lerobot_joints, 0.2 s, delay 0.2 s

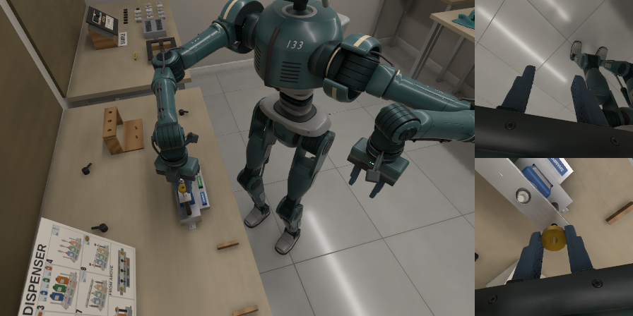R joints 83 4 -88 62 83 -88 -153, 538 11 1003, 1 0 -100, -51 86 -1, 28. L joints 119 104 -102 132 -83 107 -150, 261 408 1110, -1 0 -100, 0 -100 0, 46. Torso joints 485. Base. Camera 771 486 1687, -47 -48 -74, -70 71 -2
{"right_j1.pos": 83.0, "right_j2.pos": 4.0, "right_j3.pos": -87.6, "right_j4.pos": 61.6, "right_j5.pos": 82.5, "right_j6.pos": -88.1, "right_j7.pos": -152.9, "right_grip.pos": 25, "left_j1.pos": 119.3, "left_j2.pos": 103.9, "left_j3.pos": -102.0, "left_j4.pos": 132.2, "left_j5.pos": -83.5, "left_j6.pos": 107.0, "left_j7.pos": -150.2, "left_grip.pos": 41, "t1.pos": 485.3, "forward.pos": 0.0, "left.pos": 0.0, "turn_left.pos": 0.0}

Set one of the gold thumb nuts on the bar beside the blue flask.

{"right_j1.pos": 81.7, "right_j2.pos": 3.4, "right_j3.pos": -88.1, "right_j4.pos": 60.0, "right_j5.pos": 81.6, "right_j6.pos": -86.8, "right_j7.pos": -153.7, "right_grip.pos": 24, "left_j1.pos": 119.3, "left_j2.pos": 104.0, "left_j3.pos": -102.0, "left_j4.pos": 132.2, "left_j5.pos": -83.5, "left_j6.pos": 107.0, "left_j7.pos": -150.3, "left_grip.pos": 41, "t1.pos": 485.3, "forward.pos": 0.1, "left.pos": 0.1, "turn_left.pos": 0.0}
